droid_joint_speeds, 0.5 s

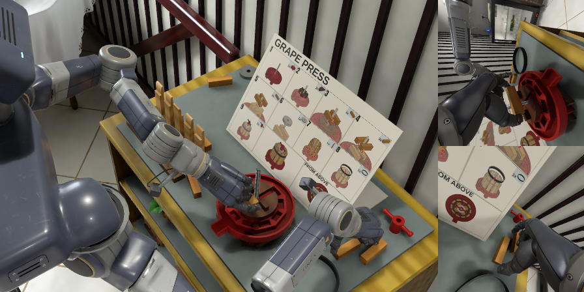R joints 57 62 -75 77 47 -61 20, 607 -341 62, 0 0 -100, 100 -6 0, 58, tips 15 -3 124, 16 97 125, 6 44 74, -10 41 66, -21 39 60. L joints 8 69 -91 103 23 -59 1, 451 -141 130, 71 1 -71, -1 100 0, 46, tips 15 -6 124, 15 -89 126, 6 -45 63, -10 -42 56, -22 -42 51. Torso joints 601. Base. Camera -27 -725 1143, 38 55 -75, 82 -57 0

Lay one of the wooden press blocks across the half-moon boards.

[0.00, 0.00, 0.00, 0.00, 0.00, 0.00, 0.00, 0.39, 0.000, 0.000, 0.000, 0.000, 0.000, 0.000, 0.000, 0.000, 0.000, 0.000, 0.000, 0.000, 0.000, 0.000, 0.000, 0.02, -0.05, -0.04, -0.05, -0.06, 0.07, -0.01, 0.68, 0.000, 0.000, 0.000, 0.000, 0.000, 0.000, 0.000, 0.000, 0.000, 0.000, 0.000, 0.000, 0.000, 0.000, 0.000, 0.000, 0.000, 0.000, 0.000]
